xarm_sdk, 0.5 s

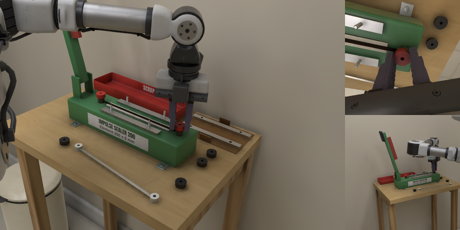R 687 -73 89, 0 0 -100, 29 -96 0, 22. Base. Camera 76 -327 487, 79 36 -49, 43 -90 5
arm.set_servo_cartesian([687.5, -73.3, 89.3, -180.0, 0.3, 17.1])
arm.set_gripper_position(172)
base.move(0.0, 0.0, 0.0)

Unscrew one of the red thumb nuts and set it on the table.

arm.set_servo_cartesian([688.5, -73.5, 89.4, -180.0, 0.3, 76.8])
arm.set_gripper_position(1)
base.move(0.0, 0.2, 0.0)
